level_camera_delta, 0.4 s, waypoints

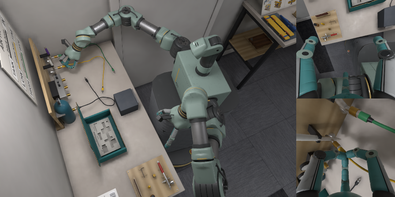R -442 1085 791, -57 78 -26, 71 63 32, 0, tips 0 -5 130, 9 4 134, -9 4 134. L 151 834 306, -16 99 -5, -66 -7 75, 142, tips 0 82 147, 71 -41 147, -71 -41 147. Base. Camera 1166, 5 88 47, 100 -6 0

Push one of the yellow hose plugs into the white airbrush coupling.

R501500501500500500499t500498499i494498493m506498493 L500500500 B500500500
